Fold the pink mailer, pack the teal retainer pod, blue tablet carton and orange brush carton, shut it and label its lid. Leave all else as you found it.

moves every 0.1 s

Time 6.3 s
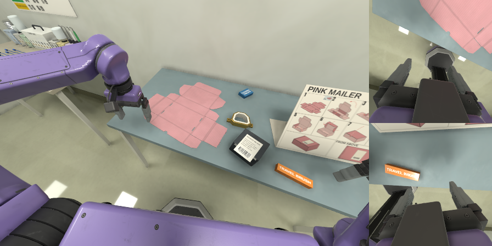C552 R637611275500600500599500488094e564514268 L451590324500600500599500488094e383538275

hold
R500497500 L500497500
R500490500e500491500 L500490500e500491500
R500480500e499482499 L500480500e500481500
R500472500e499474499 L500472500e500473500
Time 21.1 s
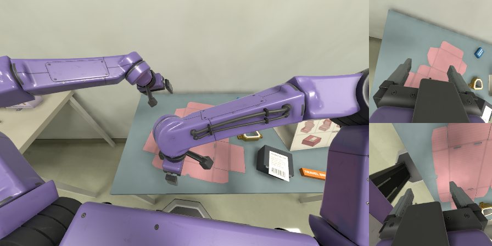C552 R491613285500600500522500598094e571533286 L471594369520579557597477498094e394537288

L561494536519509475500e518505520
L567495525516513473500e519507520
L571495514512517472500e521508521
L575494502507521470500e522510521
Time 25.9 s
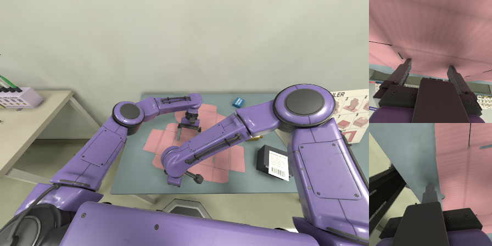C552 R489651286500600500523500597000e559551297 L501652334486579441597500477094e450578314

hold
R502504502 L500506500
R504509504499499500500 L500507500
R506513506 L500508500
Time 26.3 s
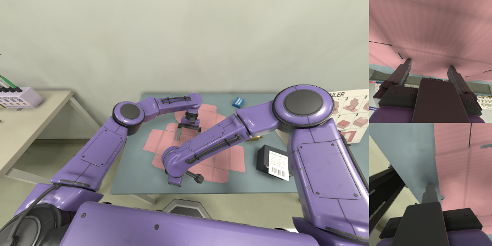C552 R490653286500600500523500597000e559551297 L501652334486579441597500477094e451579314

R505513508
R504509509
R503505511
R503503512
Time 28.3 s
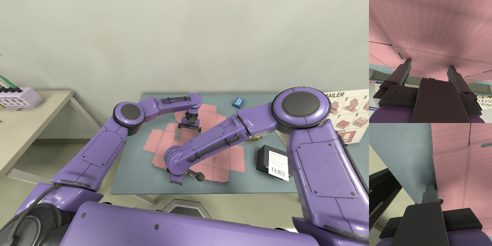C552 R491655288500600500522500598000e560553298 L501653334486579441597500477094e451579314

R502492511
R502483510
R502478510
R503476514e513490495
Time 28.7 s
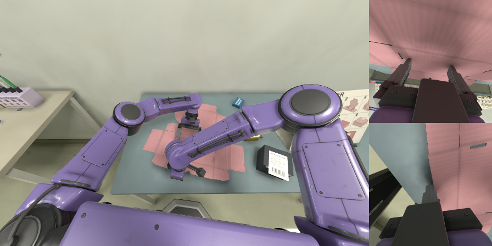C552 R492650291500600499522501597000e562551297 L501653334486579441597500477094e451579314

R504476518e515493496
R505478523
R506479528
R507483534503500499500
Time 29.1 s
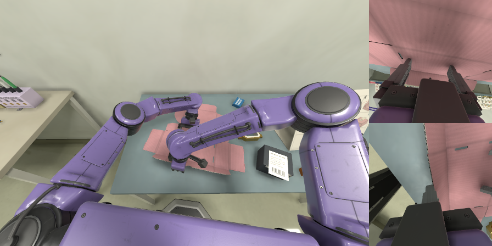C552 R493642297500600499522501597000e567549296 L501652335486580441597500477094e451579315

R508488539508500498500
R509496543513500497500e500493497
R509504543516500497500
R509511540516500497500
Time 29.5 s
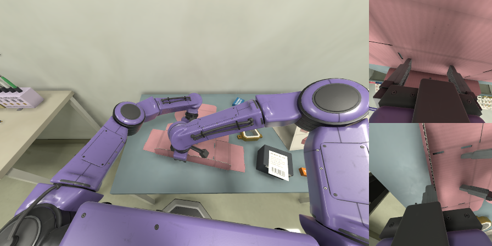C552 R496640309503599512522488597000e568546295 L501652335486580441597500477094e451579315

R508517536514500497500
R507522532510499498500
R506525526
R505525520e497517507
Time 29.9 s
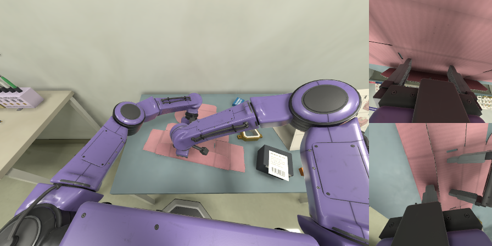C552 R498646318505597523521477595000e565547296 L501652335486580441597500477094e451579315

R503525515501500499500e497518507
R503525513
R503524511
R502523510
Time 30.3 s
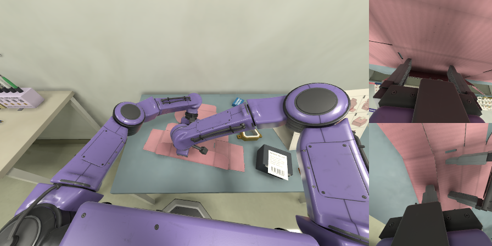C552 R498648321506597524521475594000e564550298 L500653336486580442597500477094e450579316

hold
hold
R502519508
R502508503
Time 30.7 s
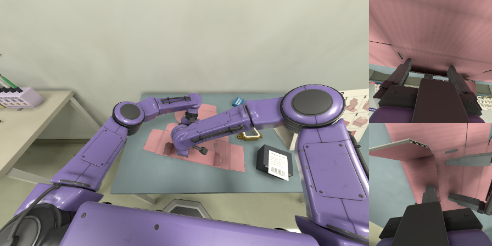C552 R498650321506597524521475594000e564551298 L501652335486580441597500477094e450579315

R504497499
R509486491498500501500
R515475480496500501500e522480489
R525466474494501502500e536477484
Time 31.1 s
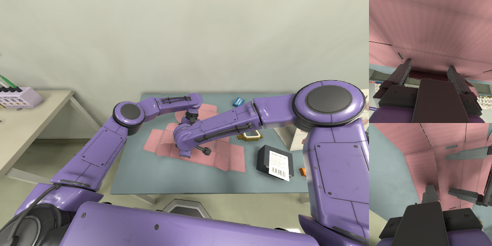C552 R501645317505597522522477595000e567547295 L501652334486579441597500477094e451578314

R538461475491503502500e550478478 L500508499
R551465485489511503510e560483473
R561474496487522505506e564491470
R566487507487533506507e561500470
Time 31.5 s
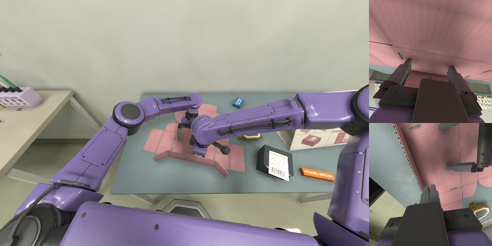C552 R517634312502599511536489593002e585542288 L501652334486579441597500477094e451579314

R567497515487541507500e555505470
R563505521488546506523e544509475 L499508499504500499500
R555510527490549505500e531510482 L499509498513500497500
R546514533494550504514e518508490 L499510498521500495500
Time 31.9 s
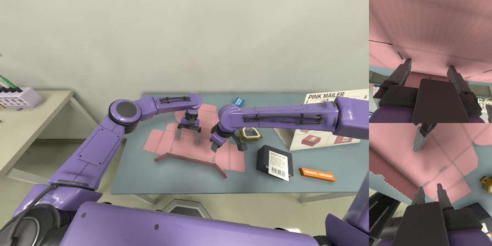C552 R536635318497600498577503564047e601544279 L501653334488584447597500477094e448577315

R537518538497551502500e506506498 L499510498526500494500
R531521541499551501513e498505504 L499510498528500494500
R528523543499551500500e492505509 L499510498528500494500e466476498
R526528544500547500519e489509514 L499510498527500494500
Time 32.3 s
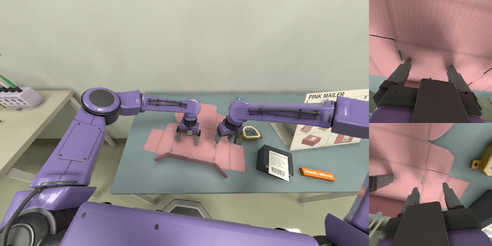C552 R547641331494600499599506511076e602546279 L501653334495597477597500477094e436566316

R523536543500541500500e486515519 L499510499527500494500
R518535536500530499500e487517518 L499509498522500495500
R511526522500518499500 L499508498513500497500
hold
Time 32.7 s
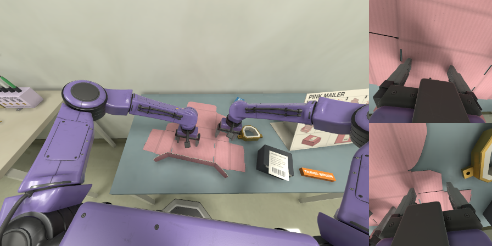C552 R552651341495600500597505478080e598551284 L501654333500600501597500478094e429559313

R501504503501502500500
hold
hold
R500504502
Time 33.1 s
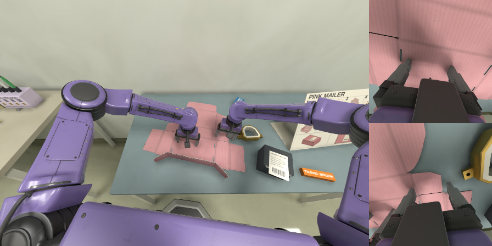C552 R552652341495600501597505477080e597551285 L501654333500600501597500478094e429559313

R500508504501499500500
R498510504
R495509503
R492506502
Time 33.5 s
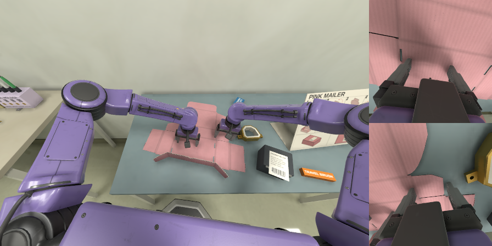C552 R552654342495600501597505478080e596552286 L501654333500600501597500478094e429559313

R490503502
R490502502
R493501502
R495497502
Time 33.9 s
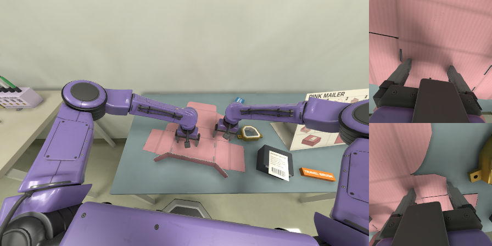C552 R550654343496600501598504478081e594552287 L500654333500600501597500478094e429559314

R496492502
R495486502
R494482502
R492480502
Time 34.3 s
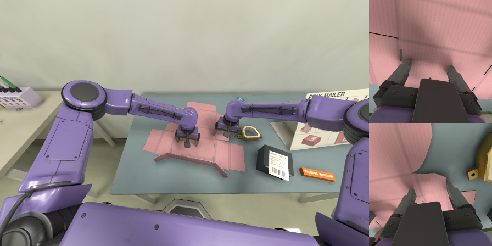C552 R549650343496600501597504478081e594550286 L500654333500600501598500478094e429559314

R491480502e502493496
R489481502
R491486502
R504497499
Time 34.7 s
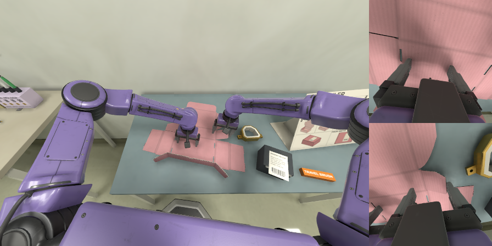C552 R547644343496600501598504478080e594548285 L500654333500600501598500478094e429559314

R517511496
R520526496
R513534498500500501500
R499527501500500502500
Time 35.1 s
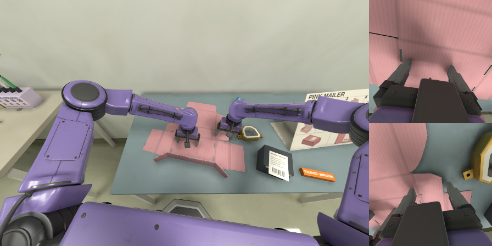C552 R552652342495600501597505478080e597550285 L500654333500600501598500478094e429559314

R491514503501500504500
R488495503501500508500e509506496
R490483501500500511500e517505490
R491475500499499514500
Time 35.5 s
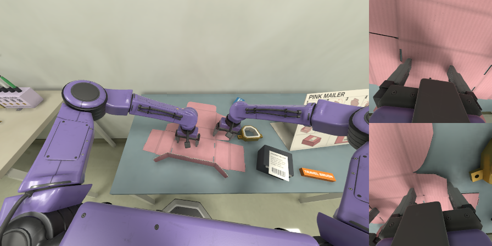C552 R549651343486599502597514478080e599553285 L501654333500600501598500478094e429559314

R489472500499499517500
R487473501498498520500
R487476500497497521494
R491481499495496522500
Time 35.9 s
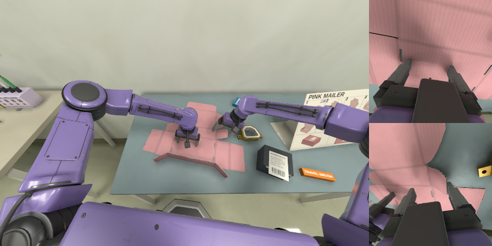C552 R545642342465594499592534480080e606556280 L500654333500600501598500478094e429559314

R497487498494496520470
R508497497493496515500
R516505497494497509460
R515508498496498504460
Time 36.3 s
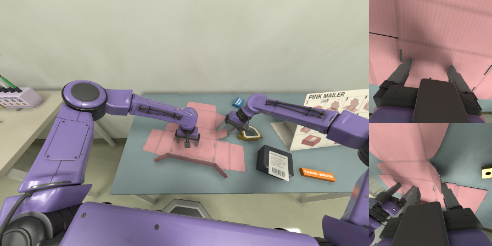C552 R548641341451587491586547481042e610562277 L500654333500600501598500478094e429559314

R509506499498499501460
R503503500499499500474
hold
R500501501500500500500
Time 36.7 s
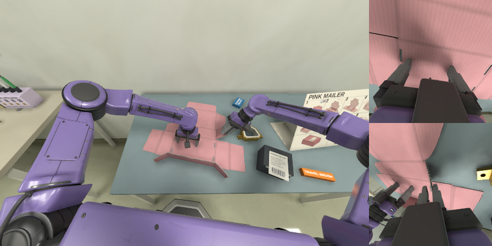C552 R549642341450586490586547481014e611563277 L501654333500600501598500478094e429559314

R500500501500500500486
hold
R500500500
R499499497503498497500
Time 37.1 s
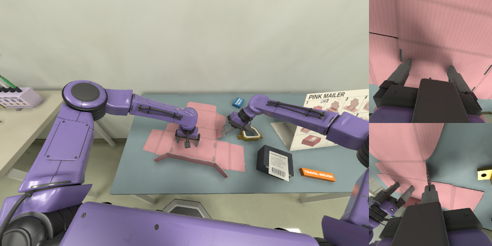C552 R549642341450586490586548481002e611563277 L501654333500600501598500478094e429559314

R497498493506496494500e504494494
R495496487508493489500
R493496482507491485500
R490497476506489482500
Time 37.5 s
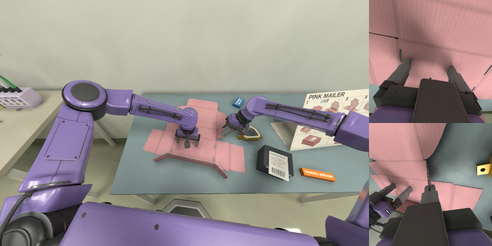C552 R547640338461592498591538487003e612559275 L501654333500600500597500477094e429559313

R488499473505490480500
R486503471504493479500
R486507471504496479500
R487513473506500480500e473472511
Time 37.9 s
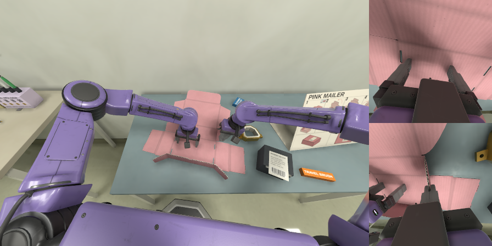C552 R543640331482598505598519491003e607549275 L501654333500600500597500477094e429560314

R488517475509502482500
R490522478515504484500
R492525481521505486500e459473513
R494526485525505488500e458481516
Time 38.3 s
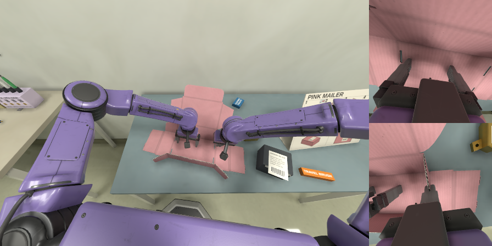C552 R540644326500595530599505486002e597538279 L501655334500600501597500477094e430560315

R496526489525505490500e462496522
R497524493523504492500e469510525
R498521497519503494500
R498522499511502497500
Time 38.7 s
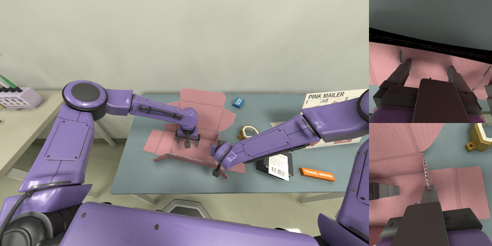C552 R539648323510581558598501483002e587537285 L501654333500600501597500477094e430560314

R499522501
R500520502498501500500
hold
hold
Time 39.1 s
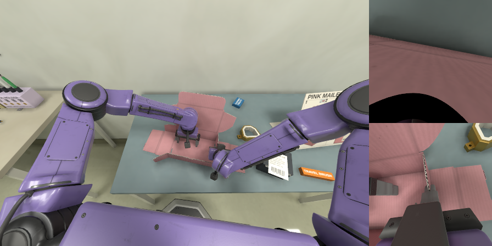C552 R538650322511577562598500482003e583541289 L501654334500600501597500477094e430560315

hold
R502512505
hold
hold
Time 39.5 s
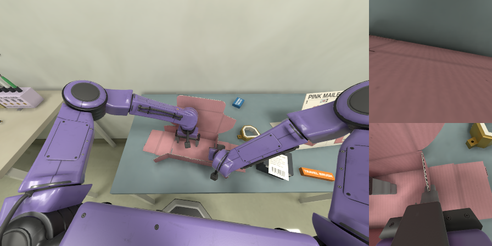C552 R538651322511579561598500482002e583542289 L501654334500600501598500478094e429560314

hold
hold
hold
L493494497
L486482494499500499476
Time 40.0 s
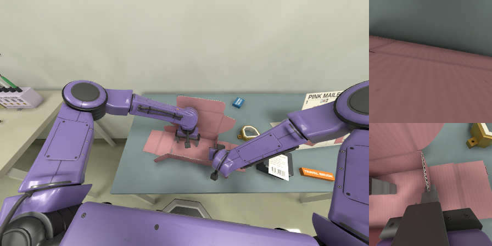C552 R538652322510579560598500482002e583542289 L500654333500600501598500478094e429559314

L475475498499499495500
L466474502499499491460e444490485
L459478507499499488477e434500481
L457481509499500486475e431507476
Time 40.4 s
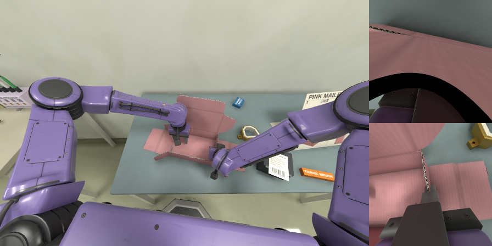C552 R538652322511579560598500482002e583542288 L491646332508600500597492479047e414555310

L457482511499500486500e436510472
L456482511498500485477e438514467
L452486515497499482500e438522461
L448492520497499478500e440530456
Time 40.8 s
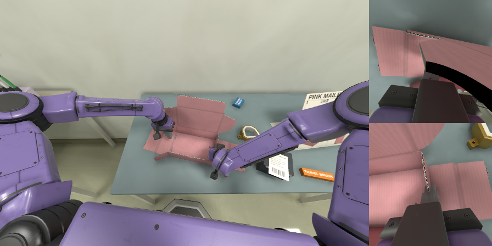C552 R538652322511579560598500482002e583542288 L476640336526597499594475479000e392560299

L447497527496499473500
L450499534496499471500
L464500546495499469500
L481502554495500469500
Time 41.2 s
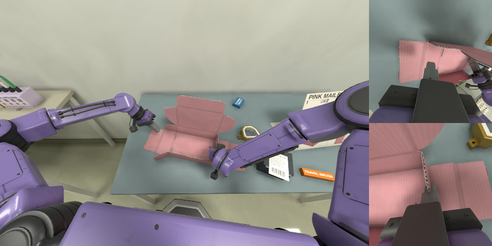C552 R539652322511579560598500482002e584542288 L460639346554584495582446482000e379570287

L504505555495500470500
L524508547495500474500
L544511525497500482500e528524527
L553512504499499491500
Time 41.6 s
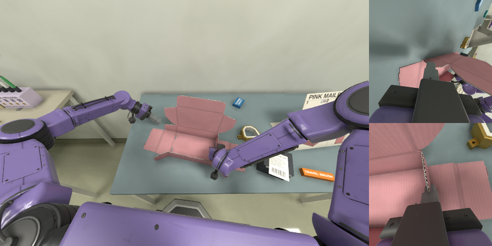C552 R539652322511579560598500482002e584542288 L464641361577563490562423486000e387578296

L538512483504495498500
L514510472509489502500
L497508468513486505500
L495505468515485508500
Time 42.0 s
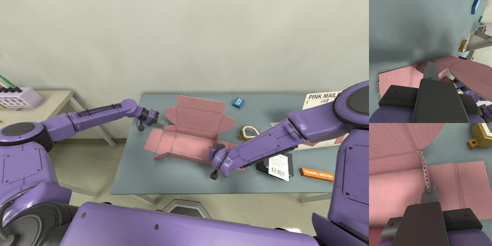C552 R538652322511579560598500482002e583542288 L472644355577564502563424486000e382578292

L502502470515488512500
L510500472514491516500e490472487
L517497475512494519500
L521497477510497522500
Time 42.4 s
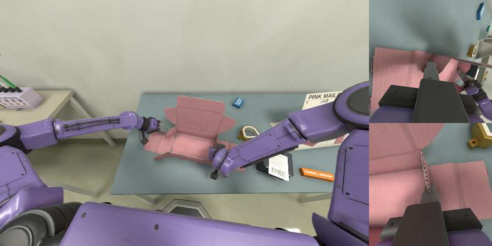C552 R538652322510579560598500482002e584542288 L473645345565573522576437483000e378570286

L523499478508499524500
L525501479507499525500
L526504480506499525500
L527505482506499523500
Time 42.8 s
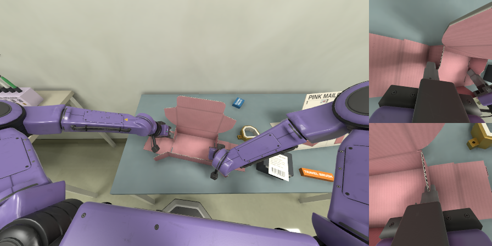C552 R538652322511579560598500482002e583542288 L481645337543585529590462480000e389558295

L527504491505499521500e557478532
L527502500504499519500e558482528
L526500511504500515500
L525500516504500511500
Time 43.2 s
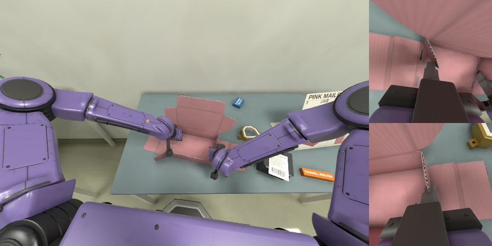C552 R538652322511579560598500482002e583542288 L490646336523591534596484479000e407551305

L521500518504500506500
L517500516504500504500
L510500511
L505497504500500502500
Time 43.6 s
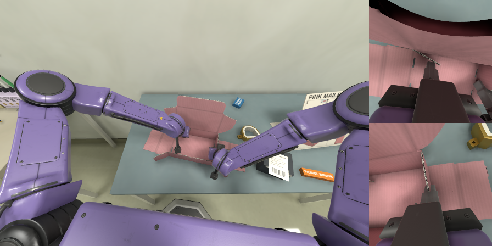C552 R538652322511579560598500482002e583542288 L496645341517591538597491479000e417549308

L495484490492500505500
L486470477483501509500e491480488
L472462469477501512500e480478483
L460464467474501512500e471485482
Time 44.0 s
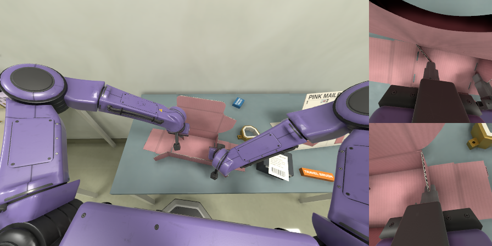C552 R538652322511579560598500482002e583542288 L492638336510596526598496479000e415544306

L448475471473501510500e464495482
L441486475473501508500e459503482
L442494472475501506500e461507482
L449498465477500505500e466506482
